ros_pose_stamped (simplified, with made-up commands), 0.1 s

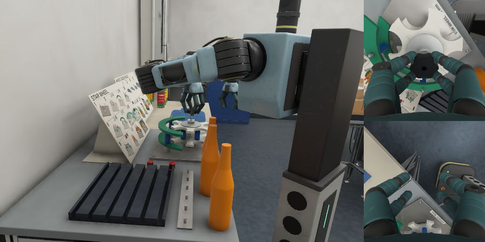R 463 -308 122, -2 -3 -100, -99 -14 2, 45, tips 19 -31 131, 19 31 131, -19 31 131, -19 -31 131. L 425 15 153, 1 1 -100, -100 0 -1, 21, tips 19 18 130, 19 -19 131, -19 -19 130, -19 19 130. Base. Camera -345 778 426, 71 -65 -29, -67 -75 4
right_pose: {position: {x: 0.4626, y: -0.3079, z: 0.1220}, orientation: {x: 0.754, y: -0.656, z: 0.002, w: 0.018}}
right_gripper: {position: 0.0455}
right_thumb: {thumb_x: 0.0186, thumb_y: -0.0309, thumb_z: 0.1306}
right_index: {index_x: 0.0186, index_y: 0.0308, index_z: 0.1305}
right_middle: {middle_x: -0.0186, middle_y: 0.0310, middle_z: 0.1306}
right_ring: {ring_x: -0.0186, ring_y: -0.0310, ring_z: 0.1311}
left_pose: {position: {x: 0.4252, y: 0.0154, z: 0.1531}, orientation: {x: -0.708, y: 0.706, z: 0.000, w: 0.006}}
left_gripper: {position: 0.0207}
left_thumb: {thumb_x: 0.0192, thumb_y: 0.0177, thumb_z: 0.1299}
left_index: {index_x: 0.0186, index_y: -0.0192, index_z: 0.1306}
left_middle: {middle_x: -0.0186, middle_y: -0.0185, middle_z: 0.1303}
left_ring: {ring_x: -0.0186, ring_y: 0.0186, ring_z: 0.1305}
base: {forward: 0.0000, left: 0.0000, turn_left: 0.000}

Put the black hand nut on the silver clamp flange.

right_pose: {position: {x: 0.4625, y: -0.3077, z: 0.1221}, orientation: {x: 0.754, y: -0.656, z: 0.003, w: 0.019}}
right_gripper: {position: 0.0456}
right_thumb: {thumb_x: 0.0186, thumb_y: -0.0312, thumb_z: 0.1306}
right_middle: {middle_x: -0.0186, middle_y: 0.0312, middle_z: 0.1307}
right_ring: {ring_x: -0.0186, ring_y: -0.0315, ring_z: 0.1310}
left_pose: {position: {x: 0.4248, y: 0.0153, z: 0.1389}, orientation: {x: -0.708, y: 0.706, z: 0.000, w: 0.006}}
left_gripper: {position: 0.0060}
left_thumb: {thumb_x: 0.0182, thumb_y: -0.0053, thumb_z: 0.1199}
left_index: {index_x: 0.0196, index_y: 0.0177, index_z: 0.1077}
left_middle: {middle_x: -0.0176, middle_y: 0.0174, middle_z: 0.1084}
left_ring: {ring_x: -0.0176, ring_y: -0.0174, ring_z: 0.1085}
base: {forward: 0.0000, left: -0.0001, turn_left: 0.000}
